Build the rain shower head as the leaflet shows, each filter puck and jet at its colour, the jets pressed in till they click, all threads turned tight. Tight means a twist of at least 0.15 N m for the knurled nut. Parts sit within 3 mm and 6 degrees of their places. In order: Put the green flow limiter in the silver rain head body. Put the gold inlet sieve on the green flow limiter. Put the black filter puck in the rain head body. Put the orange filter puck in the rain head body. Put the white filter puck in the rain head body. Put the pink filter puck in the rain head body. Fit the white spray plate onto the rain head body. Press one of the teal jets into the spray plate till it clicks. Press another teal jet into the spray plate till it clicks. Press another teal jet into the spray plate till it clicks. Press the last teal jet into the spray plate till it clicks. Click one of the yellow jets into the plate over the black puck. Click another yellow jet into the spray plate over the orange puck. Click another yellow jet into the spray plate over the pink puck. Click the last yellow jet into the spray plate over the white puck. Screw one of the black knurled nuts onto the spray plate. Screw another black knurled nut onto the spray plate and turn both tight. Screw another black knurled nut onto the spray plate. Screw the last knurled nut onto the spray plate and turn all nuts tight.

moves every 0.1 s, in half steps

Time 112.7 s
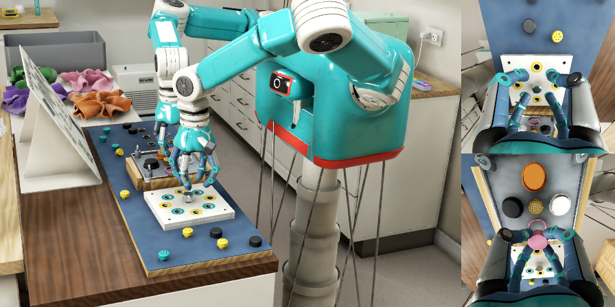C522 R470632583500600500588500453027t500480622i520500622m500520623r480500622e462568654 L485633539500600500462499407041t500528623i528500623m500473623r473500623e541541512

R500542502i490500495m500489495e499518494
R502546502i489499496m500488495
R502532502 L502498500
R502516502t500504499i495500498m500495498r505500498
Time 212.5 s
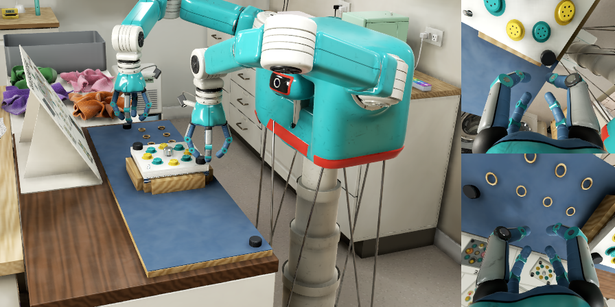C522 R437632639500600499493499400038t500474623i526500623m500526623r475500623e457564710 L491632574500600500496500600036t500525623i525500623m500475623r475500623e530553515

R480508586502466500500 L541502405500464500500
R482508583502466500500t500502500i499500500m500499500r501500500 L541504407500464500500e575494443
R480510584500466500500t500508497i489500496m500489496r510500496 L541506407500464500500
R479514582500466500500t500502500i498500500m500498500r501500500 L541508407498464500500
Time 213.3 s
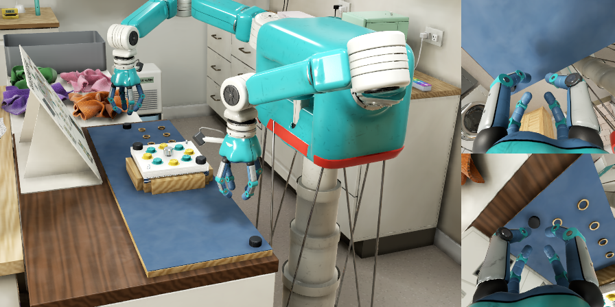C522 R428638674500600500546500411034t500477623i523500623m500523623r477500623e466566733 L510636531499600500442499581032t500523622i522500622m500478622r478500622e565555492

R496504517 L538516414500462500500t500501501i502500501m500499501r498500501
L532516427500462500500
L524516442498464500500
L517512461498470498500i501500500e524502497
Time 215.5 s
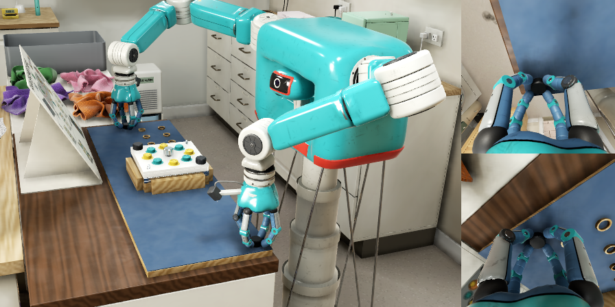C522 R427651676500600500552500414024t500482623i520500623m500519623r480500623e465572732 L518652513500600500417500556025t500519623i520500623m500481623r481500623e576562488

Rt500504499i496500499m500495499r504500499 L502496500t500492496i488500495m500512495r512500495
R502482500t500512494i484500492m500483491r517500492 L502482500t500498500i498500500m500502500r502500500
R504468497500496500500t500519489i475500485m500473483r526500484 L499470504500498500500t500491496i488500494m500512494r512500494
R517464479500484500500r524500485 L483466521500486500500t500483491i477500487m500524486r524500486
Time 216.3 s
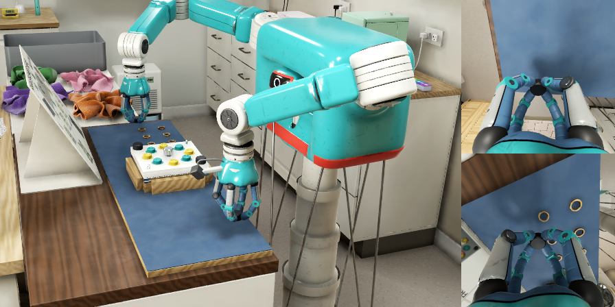C522 R437641663500600500573500432019t500484622i516500622m500516622r484500622e463567728 L506643525500600500405500532017t500515622i515500622m500484622r484500622e565559491

R556474429500466500500 L440474561500466502500e426484531
R556476429500466500500 L438476561502466500500i482500490e425484537
R558476429498466498500 L438478563502466500500t500488494m500519490r519500490
R558478429498466498500 L440480563500466500500
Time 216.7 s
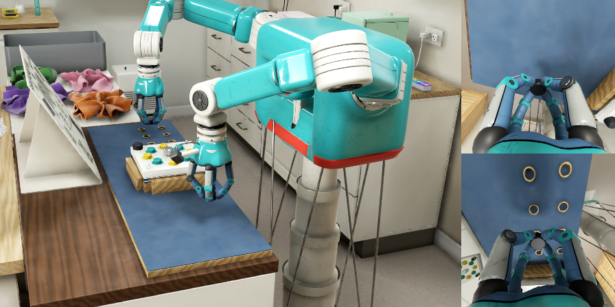C522 R450636647500600500588500452019t500484622i516500622m500516622r484500622e459566719 L492639538500600500400500507018t500516622i516500622m500484622r484500622e549556499

R556478429500466500500 L440478563500464502500
R556480429500466500500 L440480563500464502500i483500491m500518490r518500490
R556482427500468500500i486500493r514500493e485488425 L440482561502466500500t500489494i484500492m500517491r517500491
R556484427500468500500 L438482561502466500500i485500492m500516491
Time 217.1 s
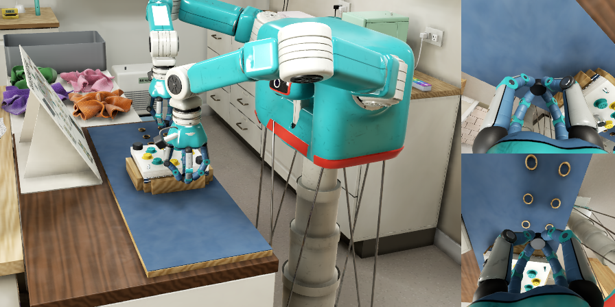C522 R462633632499600500597501476019t500484622i516500622m500516622r484500622e455564704 L479635551500600500402500481018t500516622i516500622m500484622r484500622e535555509

R558484427498466500500 L438482563500466500500m500516492r516500492
R555486433498466498500 L440484563500466500500
R550490440500466500500 L440486563500466500500
R541494450500466500500 L442488561500464500500
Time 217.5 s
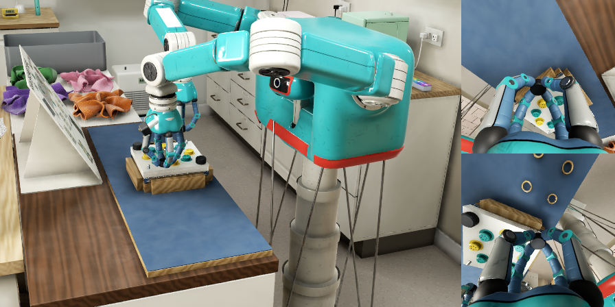C522 R473631618500600500600500501019t500484622i516500622m500516622r484500622e454564688 L465633564500600500410500456018t500516622i516500622m500484622r484500622e523556522

R531498463498468500500 L447492556500464500500t500490495
R518498481498480500500 L458496546500466502500
R505498495 L470498533500468502500i486500493m500515492
L486498516500480500500r515500492
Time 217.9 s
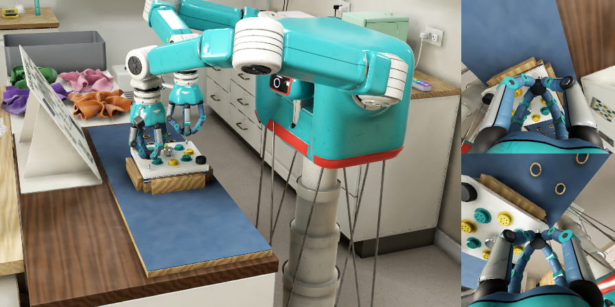C522 R476631614500600499599501513019t500484622i516500622m500516622r484500622e454565682 L456632573500600500423500436018t500516622i516500622m500484622r484500622e516558534

R502498500500500500500
hold
hold
R502512502 L500512502
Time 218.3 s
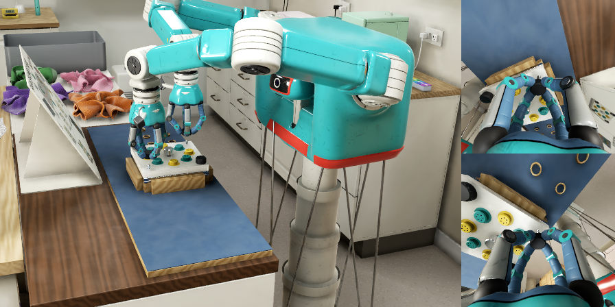C522 R476631614500600499599501513019t500484622i516500622m500516622r484500622e454565682 L456632573500600500424500435018t500516622i516500622m500484622r484500622e515559535

R502526502 L498526502
R502528502e499510494 L500528500
R502522502 L500520500
R502510502 L502512500
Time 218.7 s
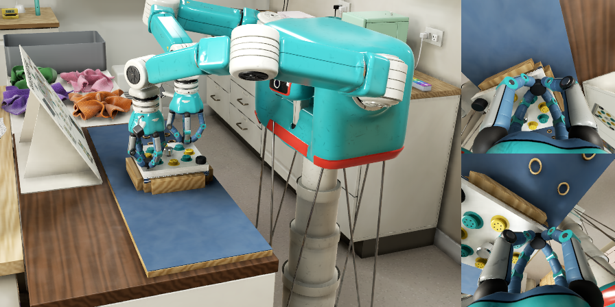C522 R476637614499600499599501513019t500484622i516500622m500516622r484500622e454567681 L456638573500600500424500435018t500516622i516500622m500484622r484500622e514562535

R502504502500506500500 L502508500500506500500
R500502500500544500500t500512494i485499492m500483491r516499492 L502506500500544500500i485500492m500516492r516500492
R500502500502584500500t500514493i483499490m500480489r518499490 L502506500500586500500t500489494i484500491r517500491e499512494
R502502502502602500500t500515491i480499488m500478486r520499488 L500496498500608502500m500517491
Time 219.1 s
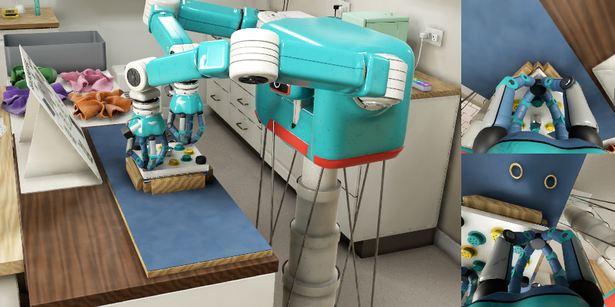C522 R476637614500600500596500474018t500485622i516500621m500516622r484500622e454567681 L456639573500600500404500472018t500516622i516500622m500484622r484500622e514563535

R502502502500606500500t500516491i479499488m500477486r521499487 L500496498500612502500
R500502500500608500500i479499488r521499487e502490500 L500496498500612502500
R500500500500608500500t500517490i478499486m500475485r523499486 L500496498500612502500t500489494i483500491m500518490r518500490
R500500500502608502500i477499486m500475484r523499486 L500496498500612502500t500488494
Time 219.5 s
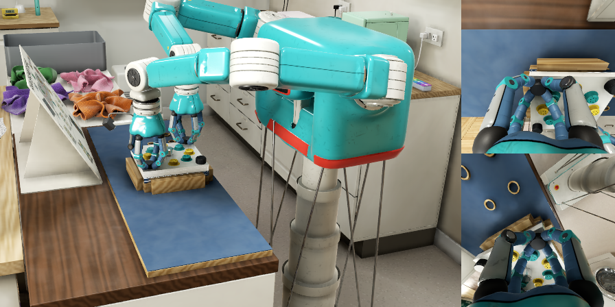C522 R476637614500600499558500418018t500485622i515500621m500516622r484500621e455565681 L456639573500600500410500543018t500516622i516500622m500484622r484500622e514567533

R500500502502606500500i477499486r523499486 L500496498500612502500
R500500502500606500500i477499486r523499486e503492495 L500496498500610502500r519500490
R500500502500608502500t500518490i477499486r523499486 L500496498498612500500
R500500502500608502500 L499496496498612500500
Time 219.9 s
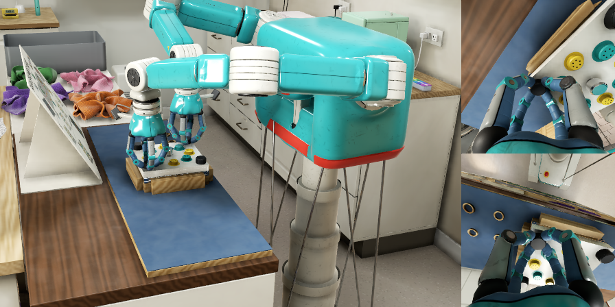C522 R476637614499600500474499403018t500485622i515500621m500516622r484500621e455563680 L456639573500600500481500598018t500516622i516500622m500484622r484500622e514570532

R500500502500608500500e504488497 L499496496500612502500
R500500502500608500500 L499496496500610502500i484500491m500517491r518500490
R500500502500606500500 L499496496500610502500e500502498
R500500502500608500500 L499496496498612500500t500488494i484500492m500516492r517500491
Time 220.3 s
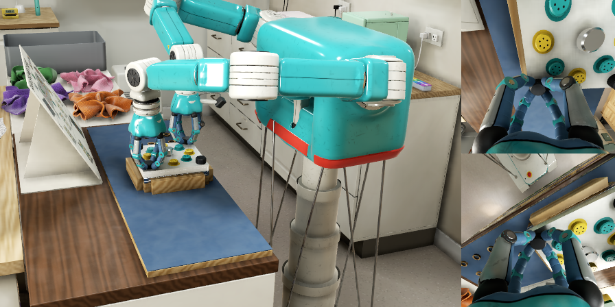C522 R476637614500600499413499450018t500485622i515500621m500516622r484500621e456560680 L456639573500600500559500581018t500516622i516500622m500485622r484500622e514572531

R500502502502608500500t500517490i478499487m500476485r522499487e505486493 L499496496498612502500
R500500502502608500500 L499496496500612502500
R500500502500600502500 L497496496500612500500
R500500502500562502500 L497496496498610500500t500489494i484500492m500515492r515500492
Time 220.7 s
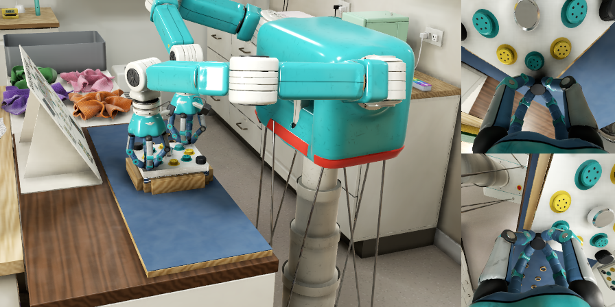C522 R476637614499600499402500520018t500485622i515500621m500516622r484500621e457557678 L456639573500600500599500511018t500516622i516500622m500485622r485500622e514574530

R500500502500524500500 L499496496500602502500i485500492m500514493
L499496496500566502500t500490495r514500493
hold
hold
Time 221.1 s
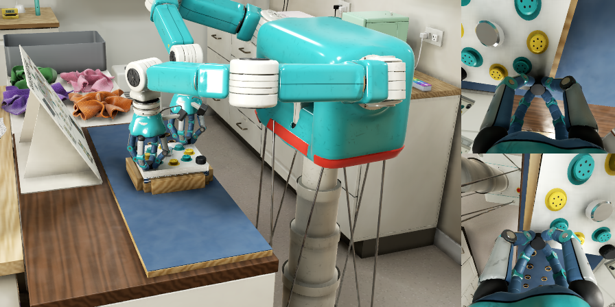C522 R476637614500600499403500525018t500485622i515500621m500516622r484500621e457557679 L456639573500600500596500472018t500516622i516500622m500484622r485500622e514575530

hold
R500494502502516500500t500509496i488499495m500487494r512499495 L499490496500514500500t500495498i492500497m500508497r507500497
R500488502502520500500t500499500i499500500m500499500r501500500 L499484496500520500500t500501500i499500500m500501500r501500500
R502488502500476500500t500499500i501500500m500501500r499500500 L499484496498478500500t500501500i501500500m500499500r499500500
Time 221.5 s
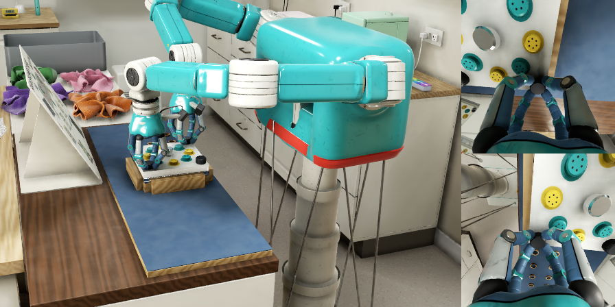C522 R476637614500600500405500530021t500483623i517500622m500517623r483500623e457557678 L456638573500600500594500465021t500518623i519500624m500483623r484500623e514575530

R502490502500424500500t500498499i502500499m500502499r498500499e498504502 L500486498498424500500t500502499i502500499m500498499r497500499
R504492501500398500500t500497499i503500499m500503499r497500499e498504502 L500490502500398500500t500503499i501500498m500497499r496500499
R502496500500392500500m500503499r497500499 L500494502500394500500t500504500i503500499m500495500r494500500
R502498500500392500500t500498500r498500500 L502498502500396500500t500504500m500495500r495500501
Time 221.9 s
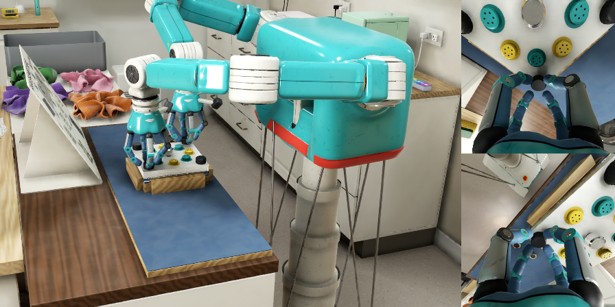C522 R476636614500600500409500458028t500480622i520500621m500521622r480500621e457558679 L456637573500600500593500536029t500522623i522500622m500479623r479500622e514573530

R500498500498390500500 L502498502500394500500t500503501m500496501r496500501e499486504
R502498502500390500500t500498501i502500501m500502501r498500501 L502498502500394500500
R502496500500390500500t500497501i502500501m500502501r497500501 L502496502500396500500
R502498500500392500500i503500501m500502501r497500501e498510500 L504498501500396498500i501500500m500499500
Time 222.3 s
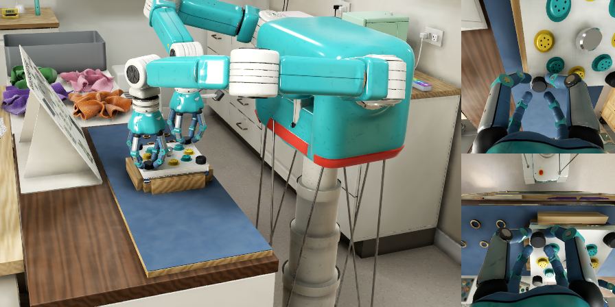C522 R476636614499600500468500405032t500478623i522500622m500523623r478500622e455562680 L456637573500600500541500591034t500524623i523500623m500477623r477500623e514571531

R502498500500390498500r498500501 L502496500500394498500
R502498502500390498500 L502496502500394500500
R502496502500390500500t500499500 L502496502500394500500
R502496502500392500500e498508500 L502498502500396500500
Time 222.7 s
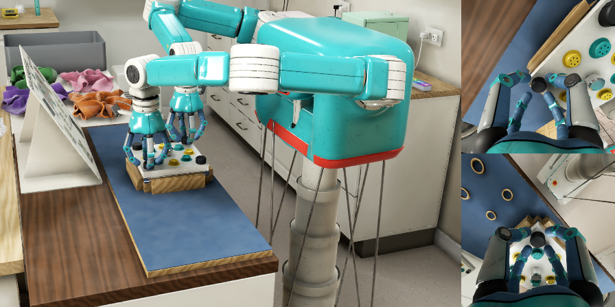C522 R476636614500600500547500412034t500476623i523500623m500523623r476500623e455565681 L456637573500600500464500593034t500524623i524500623m500476623r477500623e514569531

R502498500500390500500 L502498500500394500500
R502498500500392500500 L502498502500394500500e497482510
R502498500500392500500 L500498502500396498500
R502498502498390500500e499504504 L502496502500396498500
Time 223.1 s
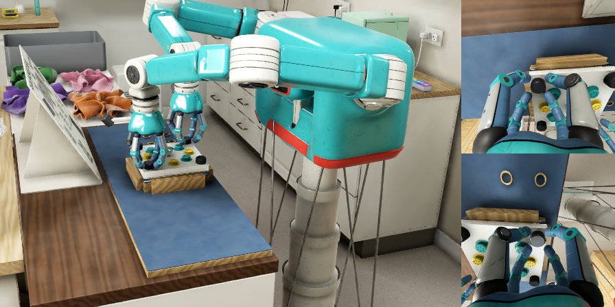C522 R476636614500600500596500473034t500476623i523500623m500523623r476500623e454567681 L456637573500600500409500541035t500524623i524500623m500476623r477500623e514566533

R502498502500392500500 L502496502500394500500
R502496500500392500500 L502496502500394500500
R502498500500392498500 L502498502500396500500
R500498502500392498500 L502498502500396498500
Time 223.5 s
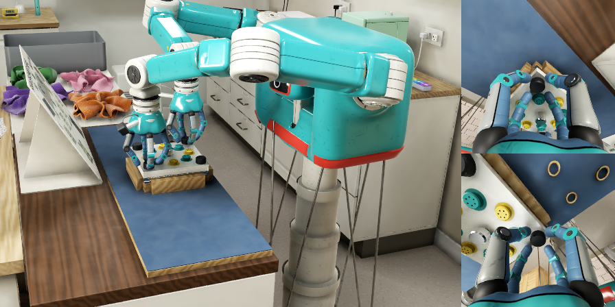C522 R476636614500600500586500550034t500476623i523500623m500523623r476500623e454569681 L456637573499600500406500465035t500524623i524500623m500476623r477500623e514563534

R502498502500396500500t500504500i497500500m500497500r504500500e498506502 L502498502500400498500t500495500i497500500m500504500r503500500
R502498500498420500500t500505500m500496500 L500498500500422500500i496500500m500505500r504500500
R502502500498446500500i496500500m500496500r505500500 L502502500500448500500t500494500m500505500r504500500
R500504502500460500500t500504500i496500500m500496500r505500500 L502502502500460500500i496500500m500505500r504500500
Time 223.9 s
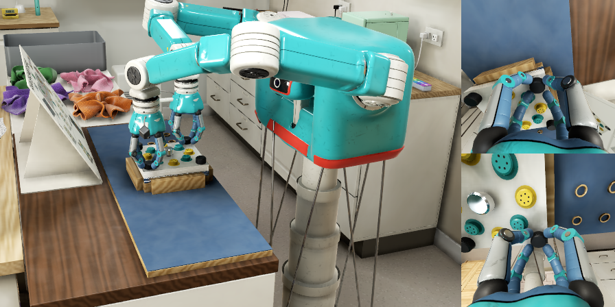C522 R476637614500600499548501588026t500481623i520500623m500520623r481500623e453570682 L456638573499600500436500423024t500518623i521500623m500480623r480500623e514561536

R502502502500472500500t500503500i496500500m500496500 L502502502500472500500i496500500r504500500
R502498500500520500500t500503499i496500499m500495498r505500498 L502500500500520500500t500495498i494500498m500507497r506500498
R502498500500572500500t500512494i484500492m500483491r517500491e502492498 L502498500500570500500t500486493i482500491m500519490r517500491
R502498502500598502500t500517491i477500486m500477486r523500486 L502498500500594500500t500481488i475500484m500526483r524500484
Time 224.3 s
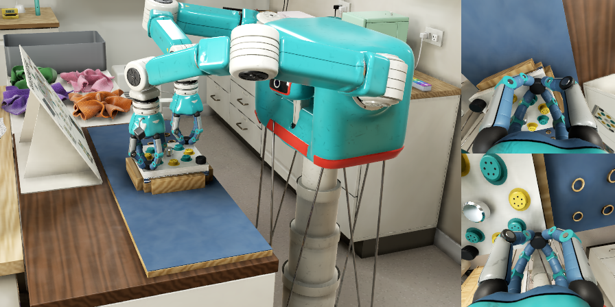C522 R476637614500600500569500572018t500484622i517500622m500516622r485500622e453570681 L456639573500600500419500441019t500515623i517500622m500483623r485500622e514562535

R502496502500604502500t500512494i482500491m500483491r517500491 L502496500500600502500t500486492i482500490m500520489r517500490
R502496502500604500500i484500491 L502494500500600502500t500491495i488500494m500514493r511500494
R502496502500604500500i484500492m500485492e502492498 L500494500498600502500t500490495i486500493m500516492r513500493
R502496502502604500500i483500491m500484491 L500494498498600502500
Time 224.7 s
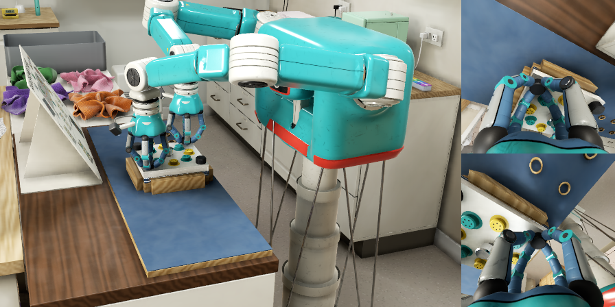C522 R476637614500600499600501504018t500484622i516500622m500515622r485500622e454569681 L456639573500600500401500511019t500515622i517500622m500483622r484500621e514565534

R502496502502604500500t500514492i481500489m500481489r519500489 L500494498500600502500t500487493i483500491m500520489r517500491
R502496502500604500500t500515491i479500487m500479488r521500487e503490495 L500494498500600502500t500485492i481500489m500522487r520500489
R504496501500604502500t500516491i478500487m500479487r522500486 L500494498500600502500t500483490i479500487m500524485r522500487
R504496501500604502500m500478487 L500494498500600502500t500484491i479500488e500504498
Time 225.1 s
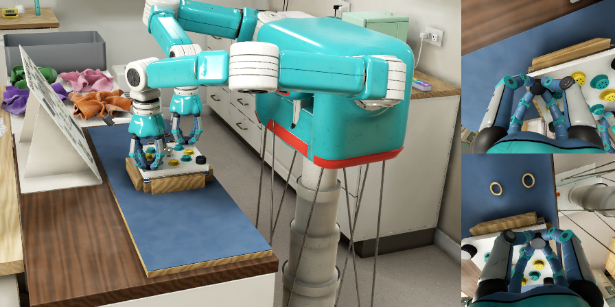C522 R476638614499600500580500440018t500484622i516500622m500515622r485500622e454567681 L456639573500600500428500569018t500515622i516500621m500484622r485500621e514568532

R504496501500602500500t500516490i477500486m500477486r523500485 L500492498500598502500i480500488m500523486r521500488
R504496501500602500500e502488500 L498492498500598502500i481500489r520500488
R504496501500604500500 L498492498500600502500
R504496501500602500500t500517490i476500485m500476485r524500485 L498492498500600502500m499522487
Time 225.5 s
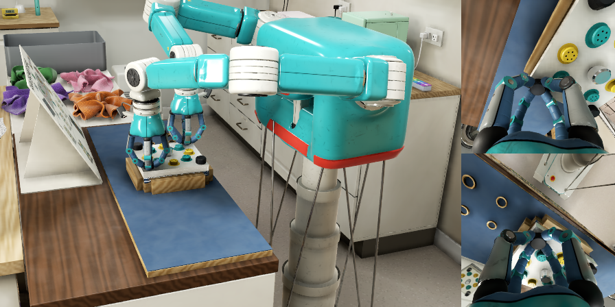C522 R476638614499600500507500400017t500485622i516500622m500515622r485500622e455565680 L456639573500600500502500600018t500515622i516500621m500484622r484500621e514570532

R504496501500602500500i475500484m500475484r525500483e503488495 L498492498500600502500
R504496501500602500500t500518489 L498492498500598502500
R504496501500604500500 L498492498501598504500
R504496501500604500500e504486497 L498492498501600504500t500485491m499521488
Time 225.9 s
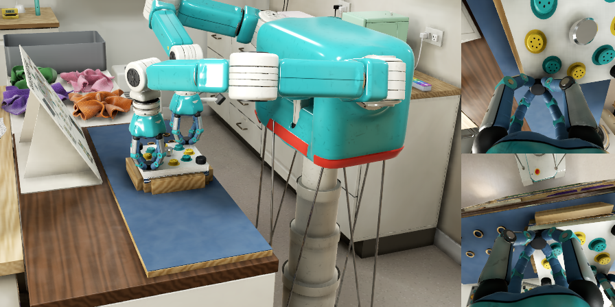C522 R476638614499600500436499423017t500485622i516500621m500515621r485500622e455563680 L456639573500600500569500573018t500515622i516500621m500484622r485500621e514572531

R504496499500602500500 L498492498500600502500
R504496499500604500500 L498492498500600502500m499520488r519500489
R504496499500604500500 L498492498500600502500
R504496499500604500500e505484495 L498492498500600502500t500483490m499521487r520500488
